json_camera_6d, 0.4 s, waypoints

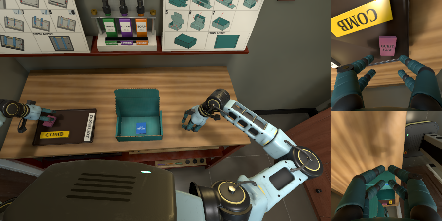R 99 63 804, -40 45 80, -3 87 -50, 6, tips 18 -11 131, 19 11 131, -19 11 131, -19 -11 131. L -581 17 852, 2 12 99, -98 -21 4, 52, tips 19 34 131, 19 -34 131, -19 -33 131, -19 34 131. Base. Camera 1637, 6 -47 -88
{"right": {"position": [0.099, 0.063, 0.804], "rotation": [0.917, 0.222, 0.331, -0.029, 0.865, -0.500], "gripper": 0.006, "thumb": [0.018, -0.011, 0.131], "index": [0.019, 0.011, 0.131], "middle": [-0.019, 0.011, 0.131], "ring": [-0.019, -0.011, 0.131]}, "left": {"position": [-0.581, 0.017, 0.852], "rotation": [-0.210, 0.971, -0.111, -0.978, -0.206, 0.042], "gripper": 0.052, "thumb": [0.019, 0.034, 0.131], "index": [0.019, -0.034, 0.131], "middle": [-0.019, -0.033, 0.131], "ring": [-0.019, 0.034, 0.131]}, "base": [0.000, 0.000, 0.000]}

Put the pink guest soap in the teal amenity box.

{"right": {"position": [0.099, 0.063, 0.804], "rotation": [0.917, 0.223, 0.331, -0.029, 0.865, -0.501], "gripper": 0.006, "thumb": [0.018, -0.011, 0.132], "index": [0.019, 0.011, 0.132], "middle": [-0.019, 0.011, 0.131], "ring": [-0.019, -0.011, 0.131]}, "left": {"position": [-0.583, 0.036, 0.887], "rotation": [-0.216, 0.970, -0.110, -0.976, -0.212, 0.044], "gripper": 0.052, "thumb": [0.019, 0.034, 0.131], "index": [0.019, -0.034, 0.131], "middle": [-0.019, -0.034, 0.131], "ring": [-0.019, 0.034, 0.131]}, "base": [0.000, 0.000, 0.000]}
